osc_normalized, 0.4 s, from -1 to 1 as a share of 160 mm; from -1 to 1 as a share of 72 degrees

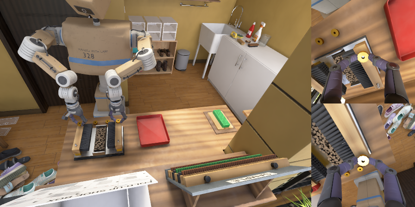R 432 -105 921, 0 0 -100, -42 -91 0, 23, tips 0 -20 146, 0 19 146. L 418 119 921, 0 0 -100, 31 95 0, 23, tips 0 20 146, 0 -19 146. Base. Camera 1091 217 1689, -72 13 -68, 11 99 8

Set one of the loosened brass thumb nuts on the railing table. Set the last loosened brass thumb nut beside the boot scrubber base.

[0.002, -0.001, 0.002, 0.003, 0.000, 0.711, 0.88, 0.000, 0.000, 0.000, 0.000, 0.000, 0.000, -0.001, -0.003, -0.002, 0.002, -0.001, 0.710, 0.88, 0.000, 0.000, 0.000, 0.000, 0.000, 0.000, 0.000, 0.000, 0.000]
